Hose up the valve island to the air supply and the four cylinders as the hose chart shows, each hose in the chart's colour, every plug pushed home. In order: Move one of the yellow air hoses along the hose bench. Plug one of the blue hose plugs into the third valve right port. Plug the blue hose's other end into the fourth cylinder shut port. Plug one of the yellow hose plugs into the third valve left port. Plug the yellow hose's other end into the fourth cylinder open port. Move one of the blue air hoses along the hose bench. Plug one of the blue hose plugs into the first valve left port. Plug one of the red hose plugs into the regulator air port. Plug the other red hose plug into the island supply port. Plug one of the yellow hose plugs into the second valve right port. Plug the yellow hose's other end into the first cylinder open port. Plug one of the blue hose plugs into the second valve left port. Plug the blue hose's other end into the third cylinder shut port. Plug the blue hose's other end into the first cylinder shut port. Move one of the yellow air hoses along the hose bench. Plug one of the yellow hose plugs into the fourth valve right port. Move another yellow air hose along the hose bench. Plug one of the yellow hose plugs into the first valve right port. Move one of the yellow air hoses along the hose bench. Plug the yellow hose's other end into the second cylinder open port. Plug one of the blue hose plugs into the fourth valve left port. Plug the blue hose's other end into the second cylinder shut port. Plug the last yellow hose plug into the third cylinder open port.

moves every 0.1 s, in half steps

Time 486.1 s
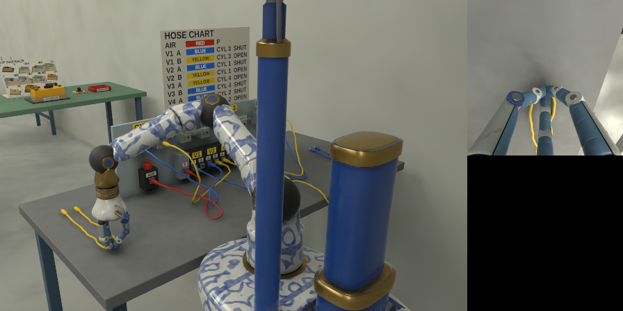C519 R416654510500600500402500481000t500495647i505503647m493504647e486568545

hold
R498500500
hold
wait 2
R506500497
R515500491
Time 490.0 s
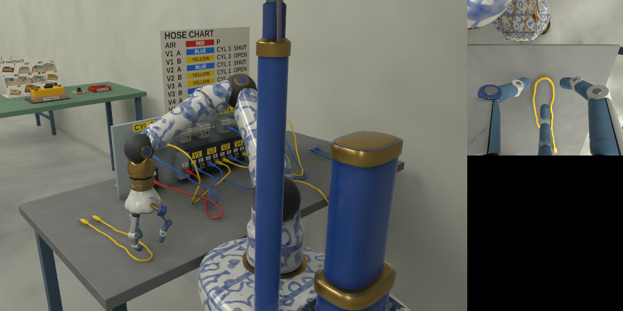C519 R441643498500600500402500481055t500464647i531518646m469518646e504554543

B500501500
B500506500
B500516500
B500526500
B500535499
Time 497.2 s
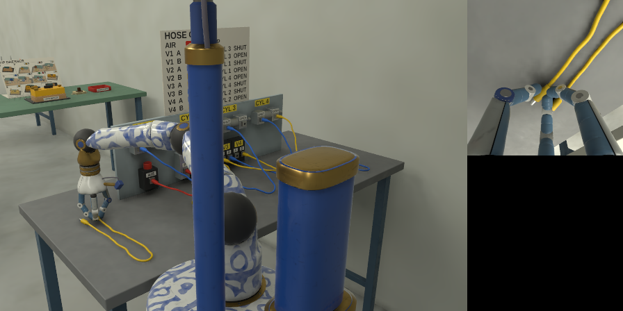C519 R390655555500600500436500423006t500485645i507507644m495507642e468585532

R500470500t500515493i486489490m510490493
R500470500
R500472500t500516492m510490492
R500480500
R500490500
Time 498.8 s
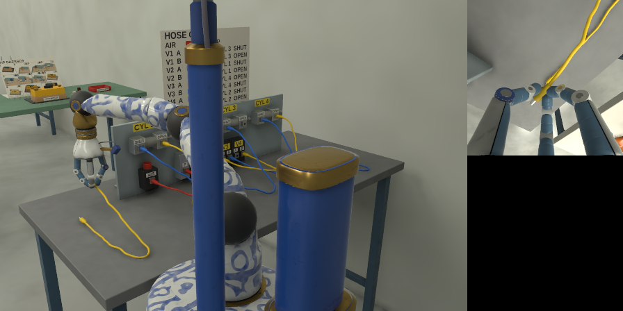C519 R391625555500600500436500424007t500484646i507507644m495507642e467573528

R500412500t500522487i480486483m516487486
R500416498t500523486i479485482m517486485
R500430500
R500442500t500522487
R500460500
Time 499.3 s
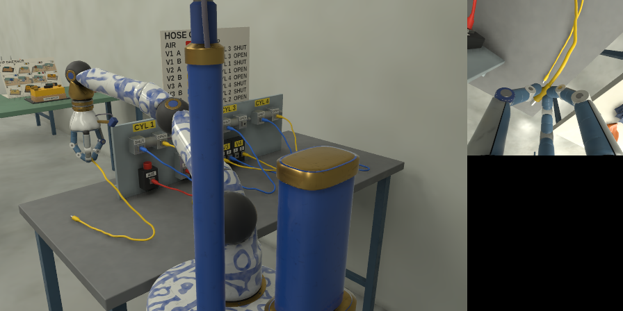C519 R391605555500600500435500424006t500485645i507507644m495507642e461566521

R500476500
R500488500t500517491i485488489m511489491
Rt500516492i487489490m509490492
hold
hold
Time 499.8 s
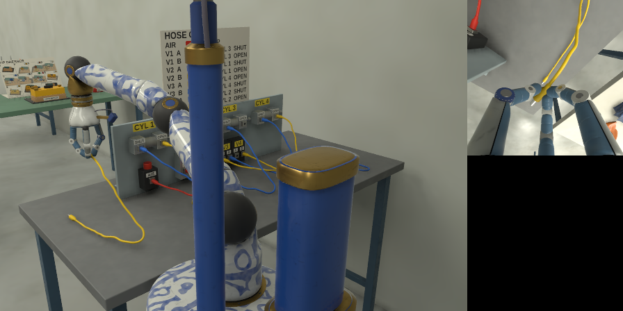C519 R391603555500600500436500424007t500484646i507507644m495507642e459565520

B500499500
B500494500
B500487500
B500480500
B500473501
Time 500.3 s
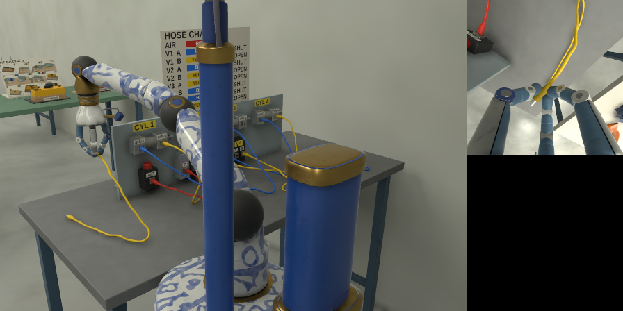C519 R396603559500600500436500424007t500484646i507507644m495507642e463565523

B500468501
B500462501
B500456501
B500451501
B500448500
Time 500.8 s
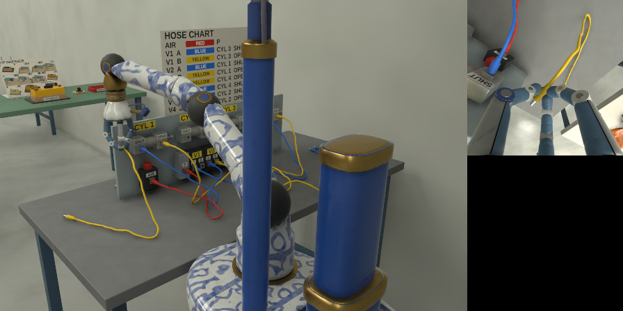C519 R413603574500600500436500423007t500484646i507507644m495507642e480565537

B500444501
B500442501
B501440501
B501437501
B500437501
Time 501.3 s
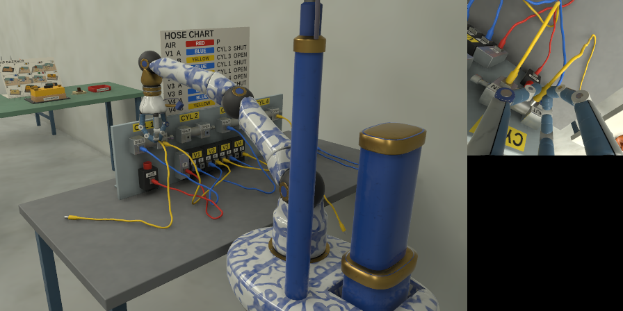C519 R437603596500600500436500423007t500484646i507507644m495507642e503565559

B500438501
B500440501
B500441501
B500445501
B500449501
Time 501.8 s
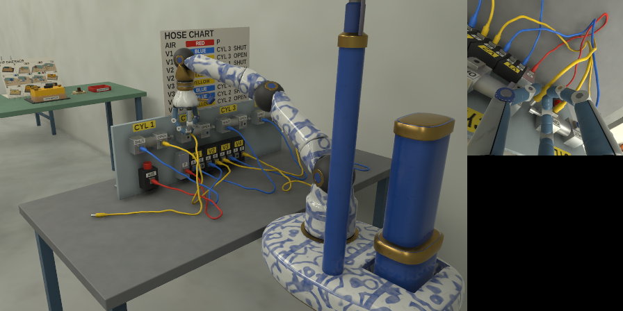C519 R461603617500600500436500423007t500484646i507507644m495507642e528565580

B500452501
B500456501
B500462500
B500468500
B500475500
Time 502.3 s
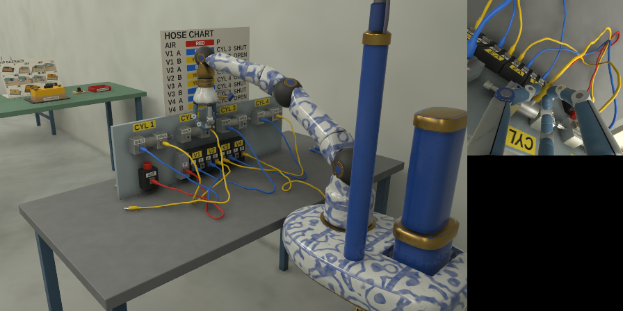C519 R476603631500600500436500423007t500484646i507507644m495507642e544565595

B500481501
B500488501
hold
hold
hold
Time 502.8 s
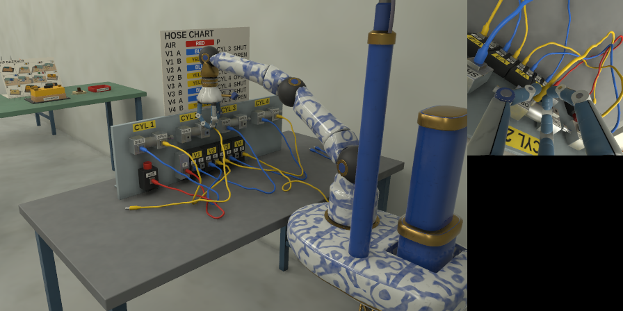C519 R479603633500600500437500423007t500484646i507507644m495507642e548565599

hold
R496502491
R490504478t500517490m509490493
R482508461
R475512444
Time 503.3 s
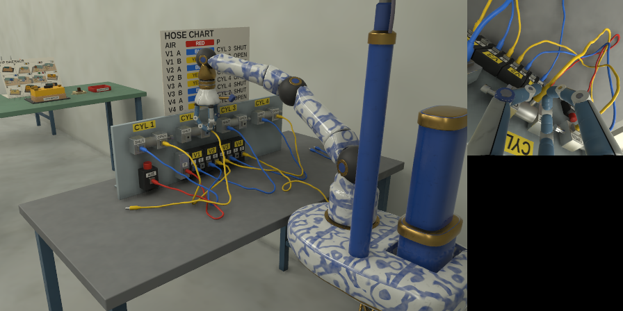C519 R476605627500600500437500423007t500485645i507507644m495507642e549565599

R465516425500500502500
R457518412t500519489i485488488m512488491e491502494
R464518415500500502500t500518490i486489489m511489492e483530509
R480512451500500502500t500520488i483487487m513488489e490534514
R495502487t500518490i486489490m511489492e498516509
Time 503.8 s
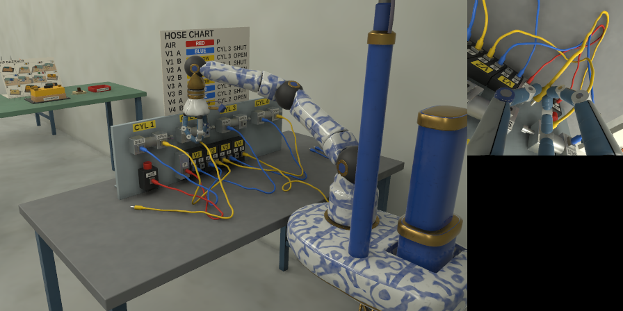C519 R468609609499600502437500423006t500485645i507507644m495507642e546568599

Rt500517491i488489491m509490493
hold
hold
R505508505
R510520510500500502500e522496510
R518536521503500504500e538492517
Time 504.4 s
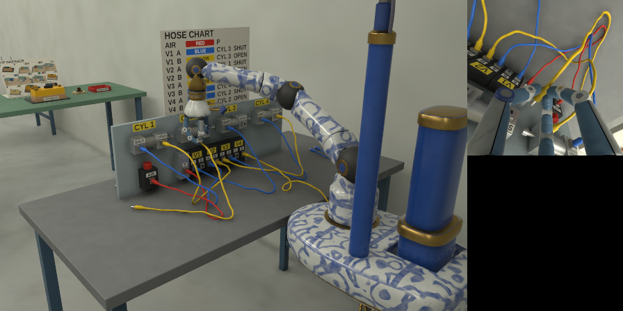C519 R469611610498600501437500423007t500485645i507507644m495507642e548568601

R528552529505500503500t500518490i486489490m511489492
R536570538505502505500t500520488i483487487m513488489
R541580545505502505500t500522487i481486485m516486487
R537578546505500505500t500523486i480485484m517486486
R528576541505500505500
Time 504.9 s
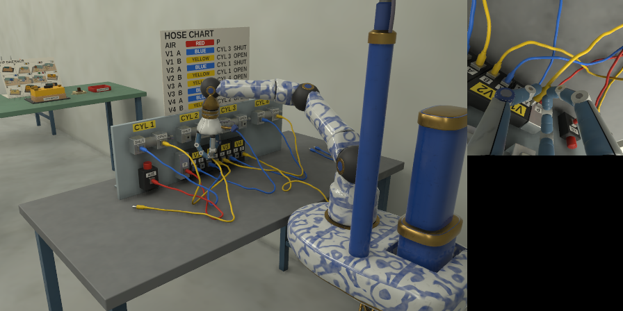C519 R478630621494600507436501423006t500485645i506507644m495507642e562573610

R515564538
R504552532502500502500
R496538523
R491526518t500521488i483486487m515487488
R492514510t500520489i485487488m513488489
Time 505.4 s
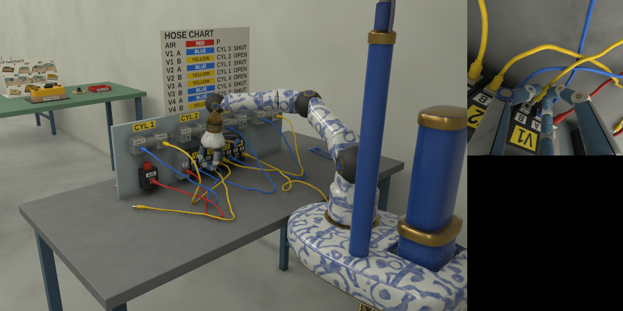C519 R479643628492599508436502423006t500485645i506507644m495507642e564579613

R495508505t500516491i489489491m510490492
R498504502
R498500502500500502500
Rt500517491i488489491
hold
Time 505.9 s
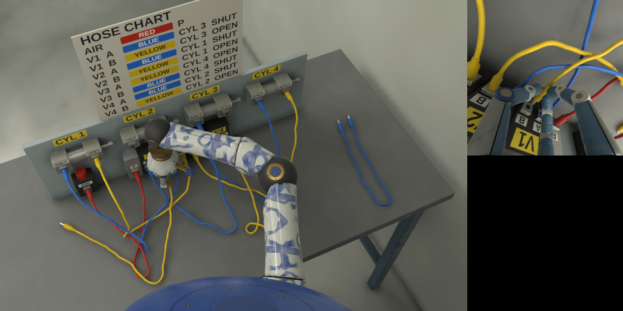C556 R446829458495599511416501446006t500485645i507507644m495507642e522765416

R500500500
R500500504
R499498512502498499500
R496500514
R495506512
R493508508
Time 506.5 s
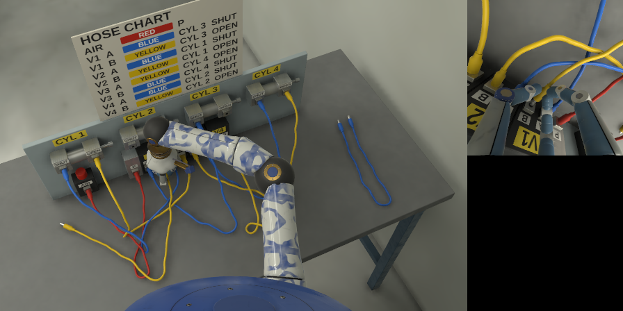C556 R445830461495599511416502446006t500485645i507507644m495507642e521766417

R493506508
R494504506
R497500506
Rt500519489i485488488m512488490
R497498506t500521488i482486486m514486488
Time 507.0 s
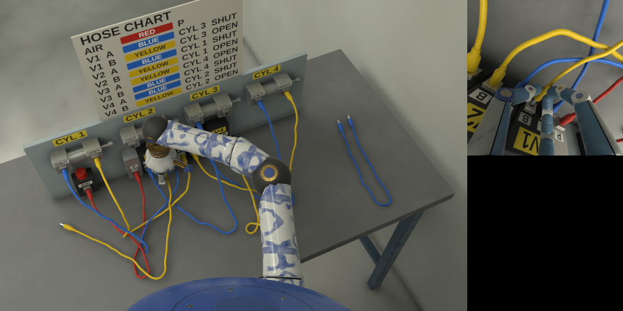C556 R444831462495599511416502446007t500485645i507508644m495508642e519767417

R497496506503500501500t500523486i480484483m517485485
R498492508
R496492509504500503500
R494492510
R497494511
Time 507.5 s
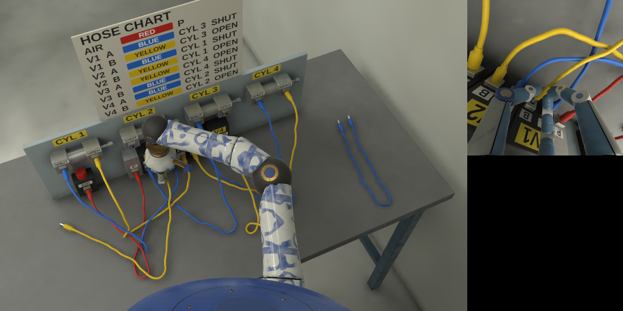C556 R444829462495599512416502446006t500485645i507508644m496508642e519766417

hold
hold
R499500503
R503500496
R503498494
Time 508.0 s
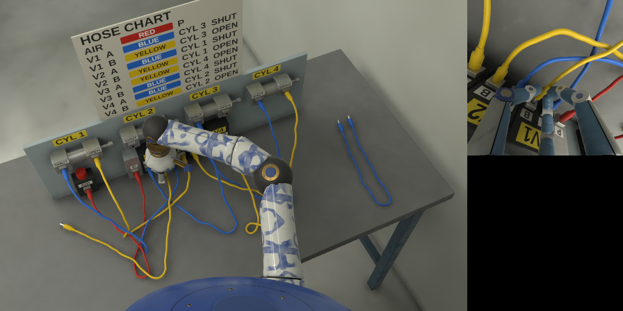C556 R444829462494599513416502446006t500486645i507508644m496508642e520765417

R505496488
R507496487
R506496490
R503496494
hold
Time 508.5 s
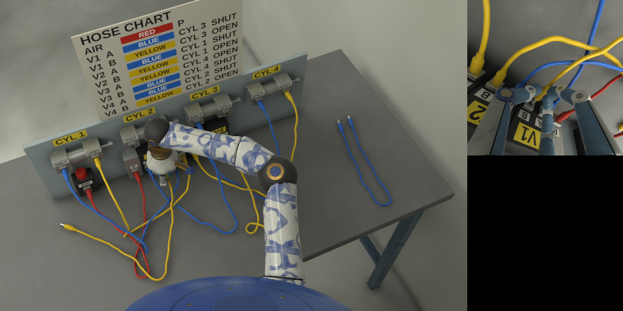C556 R445828460494599513416502446006t500486645i507508644m496508642e522764416

Rm517486485
hold
R500500500503500501500
R503502501505504502500
R504504503506506503500t500517491i486487489m512489491
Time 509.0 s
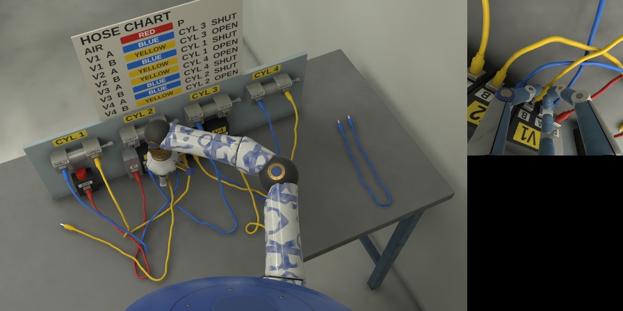C556 R446828460494599515415503447006t500486645i507508644m496508642e523763416

R499504507505504504500t500516492i488488491m510490492e508508502
R496506509i487488490m509489492
R493508508
R492506507
R496502505
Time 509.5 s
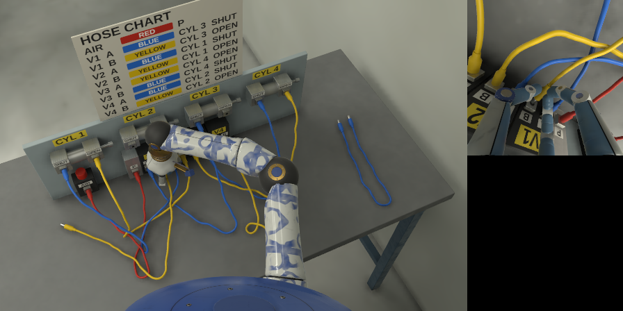C556 R444830462492598517414502448007t500485645i507508644m496508642e523765417

R498500505
R498500505
R497498504503500501500
R499496503
R499494503503500501500
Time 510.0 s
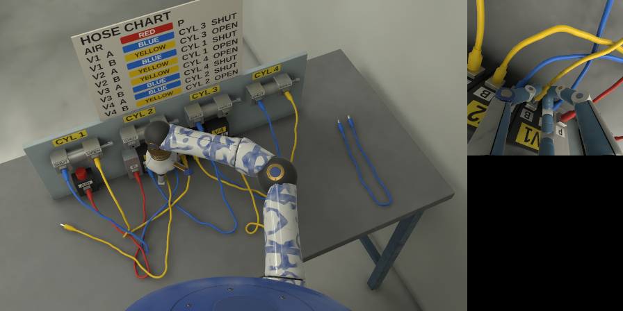C556 R444830463492598518414502448007t500485645i507508644m496508642e522765417

R498494505
R498494505503500501500t500517490i486487488m511488490
Rt500520488i483486486m513487488
Rt500522487i480484484m516486486
Rt500522486i479484482m517485484
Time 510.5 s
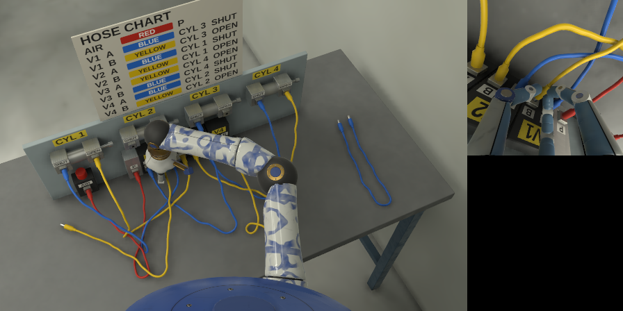C556 R444829463492598519414503448006t500486645i507508644m496508642e522765416

hold
hold
R499498503506502503500
R499500503510502506500
R498500505510500506500
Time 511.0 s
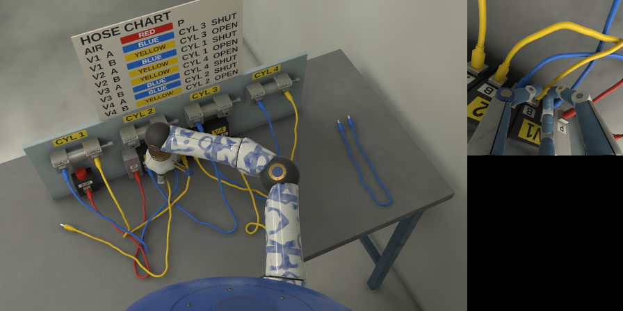C556 R443829463490597523414503449006t500486645i507508644m496508642e524764416

R498498508509500504500
R495498512506500503500
R494498514
R492500515503500501500
R494500514
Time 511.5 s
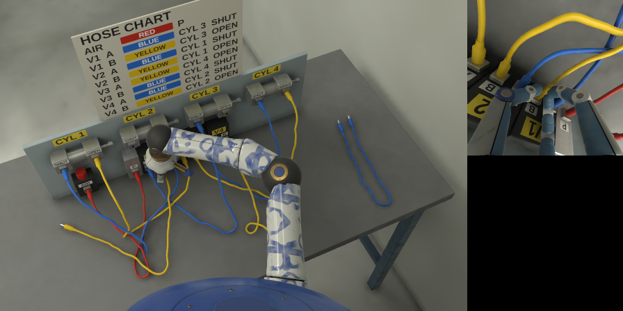C556 R443829465488596527414503449006t500486644i508508644m497509642e524764416

hold
hold
R499498503
R501498497
R501498497
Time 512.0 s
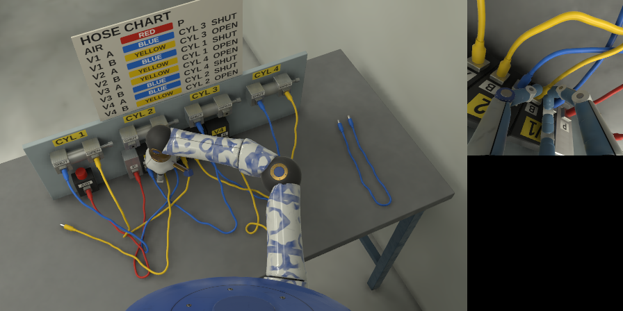C556 R443829465488595527414504449006t500486644i507508644m497509642e525764416

hold
R502498499
hold
Rt500516492i483487487m514488489
R500500500t500505498i494495497m505496497
Rt500499500i501500500m499500500
R500498500i501500500m499501500
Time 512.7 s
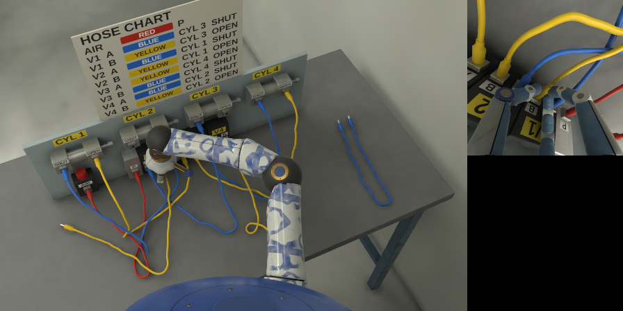C556 R443829465488595528414504449009t500485645i508509645m495509643e525764416

R501496497t500499499i501500499m499501499
R504488491t500498500i502500500m498501500
R508480482t500497500i502501500m498501500
R517474468496508502500i505502501m494502502
R525468454495516503500t500497501i506501501m491501503
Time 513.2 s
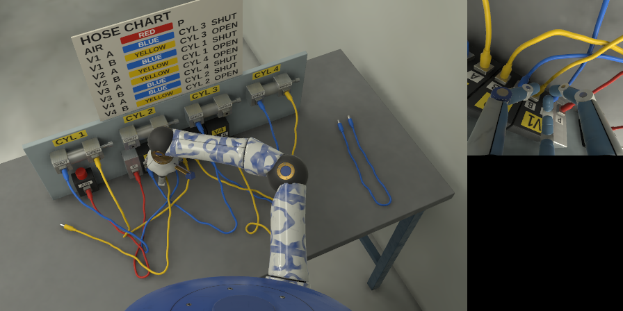C556 R445824460488595527412502453017t500481645i512511645m491511644e528760415

R539462438491528505500i506501502m491501503
R551462422488542507500t500498501i505500501m493500502e554460473
R560462413484554509500t500498501e562458467
R569464408481566510500m497500501e566454458
R581470413481572510500e572454448
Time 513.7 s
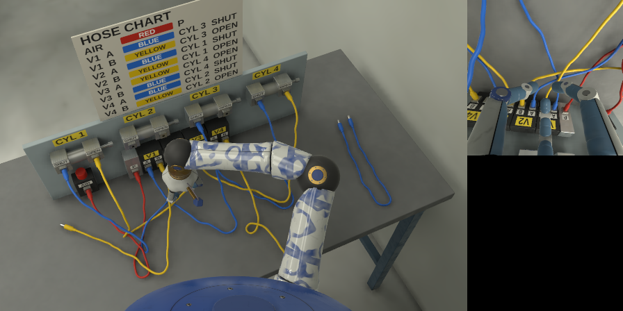C556 R461814438490597521400490499026t500479646i518511646m482511646e544748406

R591478424481574508500e573460442
R604488435479576507500e579468437
R609496446480576506500e583474430
R616502453481578503500e581480422
R621506460483578502500e577484415
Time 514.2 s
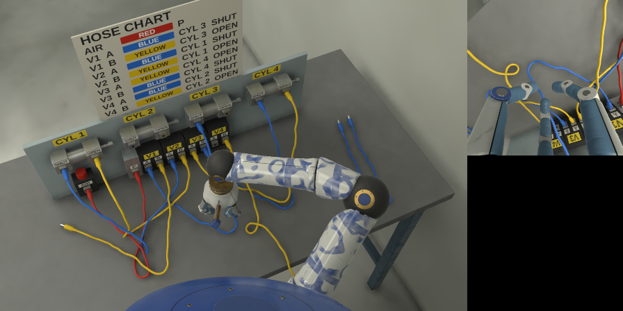C556 R490812422495599511426489566027t500478646i518511646m481511647e566740387

R621508462483576502500e571488412
R619510463484574500500e561490410
R606516465487566498500e547494418
R588522473489556497500e533496435
R565532481491542496500e520498457
